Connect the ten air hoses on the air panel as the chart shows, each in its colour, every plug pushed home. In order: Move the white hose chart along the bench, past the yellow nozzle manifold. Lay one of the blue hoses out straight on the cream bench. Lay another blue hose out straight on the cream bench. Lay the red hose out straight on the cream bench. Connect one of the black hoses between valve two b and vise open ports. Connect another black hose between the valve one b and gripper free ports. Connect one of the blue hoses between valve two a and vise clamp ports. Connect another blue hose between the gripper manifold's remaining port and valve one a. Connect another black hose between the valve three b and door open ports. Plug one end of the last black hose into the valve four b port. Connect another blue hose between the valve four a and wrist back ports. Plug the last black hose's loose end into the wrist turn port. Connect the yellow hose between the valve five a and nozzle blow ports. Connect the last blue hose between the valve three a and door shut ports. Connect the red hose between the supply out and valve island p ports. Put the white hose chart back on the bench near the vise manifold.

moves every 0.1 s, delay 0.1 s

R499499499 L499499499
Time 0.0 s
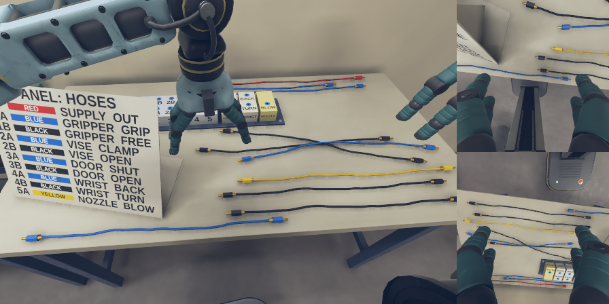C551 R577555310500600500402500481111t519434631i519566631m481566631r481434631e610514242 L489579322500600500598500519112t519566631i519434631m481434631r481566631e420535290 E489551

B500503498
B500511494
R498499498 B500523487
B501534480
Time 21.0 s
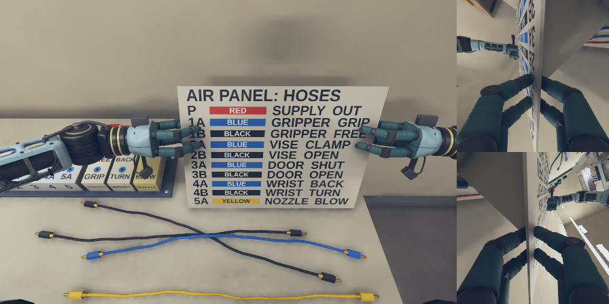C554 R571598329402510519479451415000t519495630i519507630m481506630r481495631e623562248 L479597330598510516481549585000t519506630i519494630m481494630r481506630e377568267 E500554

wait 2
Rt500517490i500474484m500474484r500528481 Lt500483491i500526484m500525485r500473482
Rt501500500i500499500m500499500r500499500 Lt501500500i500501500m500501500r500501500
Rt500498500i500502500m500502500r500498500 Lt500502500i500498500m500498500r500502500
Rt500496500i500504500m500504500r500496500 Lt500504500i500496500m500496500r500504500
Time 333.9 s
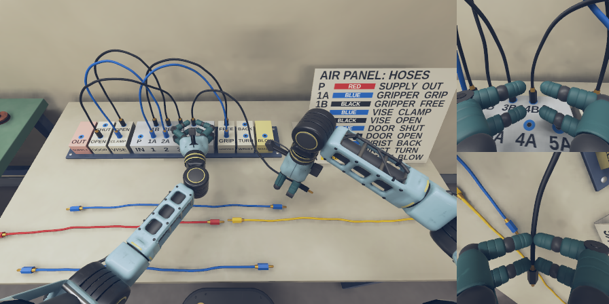C554 R540642325500600500557500582000t519492609i519509609m481509609r481490609e596594274 L470636374488504599599506512015t519516609i519484609m481484609r481516609e438619257 E500554

L505498460
hold
L500499491
hold
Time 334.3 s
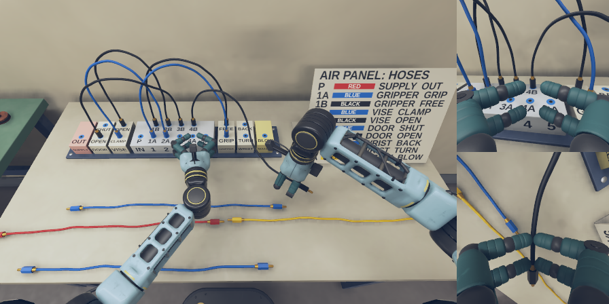C554 R540642325500600500557500582000t519492609i519509609m481509609r481490609e596594274 L471635362488504599599506512015t519516609i519484609m481484609r481516609e436621245 E500554

hold
L500499499
hold
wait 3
R499499499500501500500 L500498494500505502500m500499500
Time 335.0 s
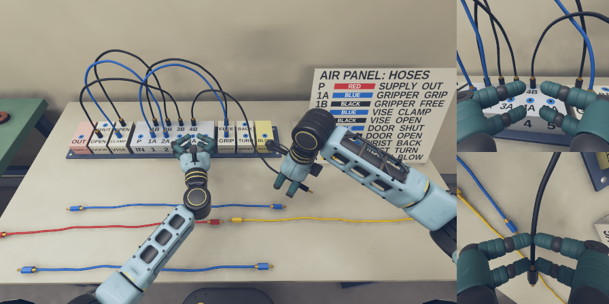C554 R540642325500600500557500582000t519492609i519509609m481509609r481490609e596594274 L472635362487504599599506512015t519516609i519484609m481484609r481516609e436621244 E500554

L500496488499510504500
R499499498500502500500 L499496486498516506500e467498488
R499500498500502500500 L498497489498520507500
R498500497501503500500 L497498492498523507500
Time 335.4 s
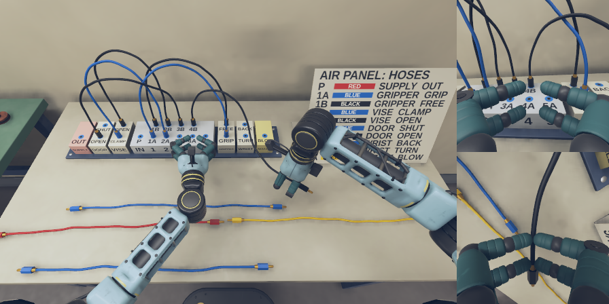C554 R540642325500600500558500581000t519492609i519509609m481509609r481490609e596594274 L472635359496505600599509504015t519516609i519484609m481484609r481516609e431621241 E500554

R498500498501503500500 L496499492498524507500
R498500497500503500500 L494499491497524507500
R498500495500503500500 L493498489497524506500
R497501494500503500500 L493498487496524506500
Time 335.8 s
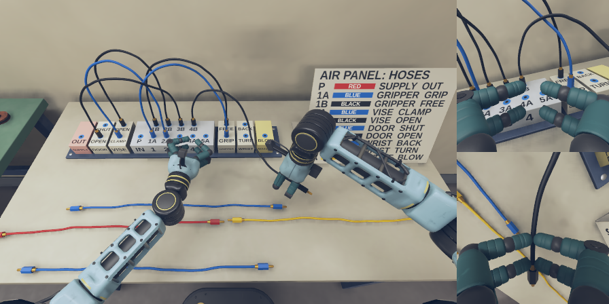C554 R540642325500600500561500579000t519492609i519509609m481509609r481490609e596595274 L472634357520508598596517478015t519516609i519484609m481483609r481516609e417618241 E500554

R496501493500504500500 L492499484495524506500
R495501492500504500500 L491500481494524506500
R495501491500504500500 L489500478493524506500
R494502489500504500500 L488500474492523506500
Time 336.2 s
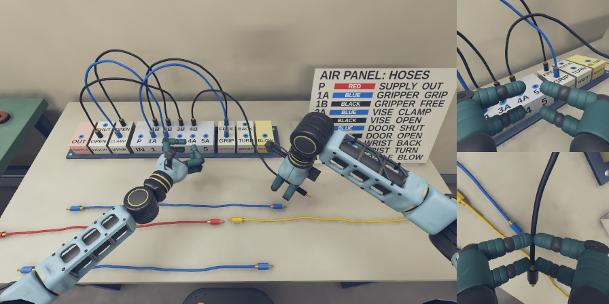C554 R539643323500600500564500577000t519492609i519509609m481509609r481490609e596595273 L470634352544515588586522453015t519516609i519484609m481483609r481516609e400610244 E500554

R493502488500504500500 L486500470491523507500
R492503486500505500500 L484500465489521508500
R491503484500505500500 L482501461487520509500
R490503483500505500500 L479502457486519510500
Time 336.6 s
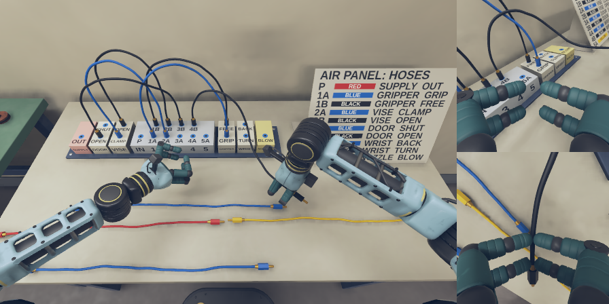C554 R537644320500600500568500574000t519492609i519509609m481509609r481490609e596597272 L466635343563527573570522432015t519516609i519484609m481483609r481516609e384595248 E500554

R489504482500505500500 L474503455485517511500
R488504481500505500500 L468504453484515513500
R488504481500505500500 L462504453484513514500
R488504481500505500500 L455505453484512516500
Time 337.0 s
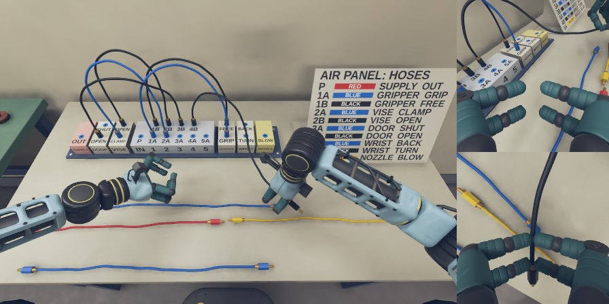C554 R533645314500600500572500570000t519492609i519509609m481509609r481490609e595599270 L459636328571545554552518417015t519516609i519484609m481483609r481516609e374574250 E500554

R489505481500505500500 L450507453485511517500
R489504481500505500500 L447508454486509518500
R489504482500504500500 L445508457487508518500
R489504483499504500500 L444508459489507517500
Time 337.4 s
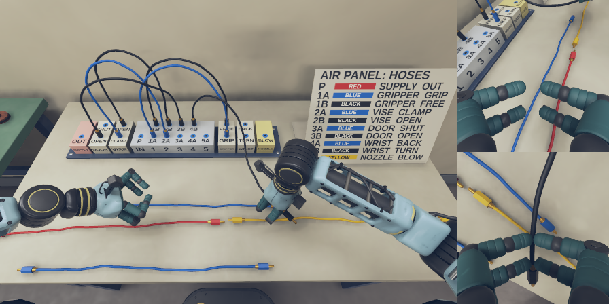C554 R529646309500600501576499565000t519492609i519508609m481509609r481490609e594601268 L444638313567565537539511409015t519516609i519484609m481483609r481516609e370557244 E500554

R489504485499504501500 L443509461490507517500
R490504486500504501500 L441509462492506517500
R490504486500504500500 L440509463493506516500
R491504486500504500500 L440509464494506517500e505477480
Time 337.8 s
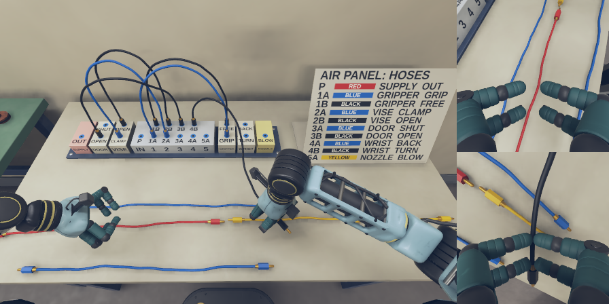C554 R525648304500600500579500562000t519492609i519508609m481509609r481490609e592603267 L426641300556579525531508405015t519516609i519484609m481483609r481516609e370546236 E500554

R491505486500504500500 L440510465494506517500
R491505486500504500500 L440510466495506519500
R491506486500505500500 L440510466495507520500
R491506487500505500500 L443510467496508522500
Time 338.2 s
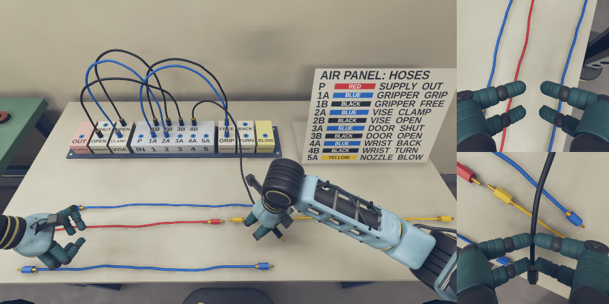C554 R522649300500600500581500558000t519492609i519508609m481509609r481490609e590606266 L406645289541590516523507403015t519516609i519484609m481483609r481516609e371538230 E500554

R492507488500505500500 L447510469496509523500
R493508489500506501500e497503497 L455509474495510523500
R495509491500506501500 L463509479494510522500
R497513494500506501500 L474510486493510520500
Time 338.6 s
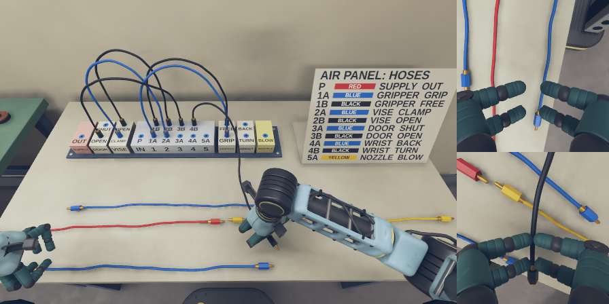C554 R519652296500600500585500553000t519492609i519508609m481509609r481490609e588608264 L388648279520597509513507401015t519516609i519484609m481483609r481516609e373533229 E500554

R499519496500505500500 L484512491493510516500
R500528497 L492514496495507511500
R500532498 L497516499
R501526498t500504497i500494496m500493496r500507496 L500512500
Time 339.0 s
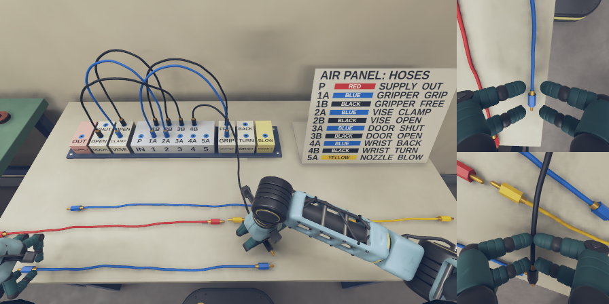C554 R518657295500600500588500548000t519492609i519508609m481509609r481490609e587609263 L380652275503600501501501400015t519516609i519484609m481483609r481516609e372533233 E500554

Rt500505497i500493495m500492495r500508495 L501507500
Rt500505496i500492494m500491494r500509494
R501501499t500503498i500495497m500495497r500506497
hold
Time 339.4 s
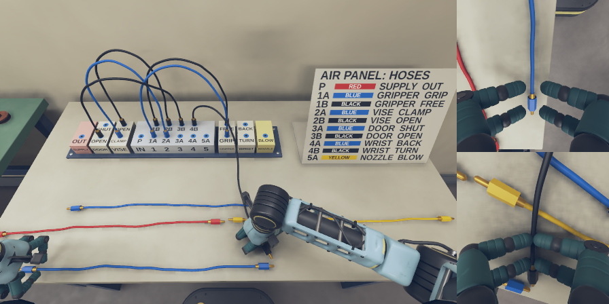C554 R518664294500600500588500548000t519492609i519508609m481509609r481490609e587609261 L380656275500600500500500400015t519516609i519484609m481483609r481516609e372536234 E500554

Rr500506496
Rm500494496
hold
R502500500
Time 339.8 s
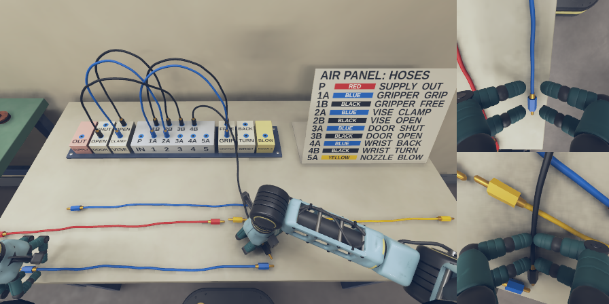C554 R518664294500600500588500548000t519492609i519508609m481509610r481490610e587609261 L380656275500600500500500400015t519516609i519484609m481483609r481516609e372536234 E500554

hold
hold
hold
hold
Rt500502498i500497497m500496496r500505496
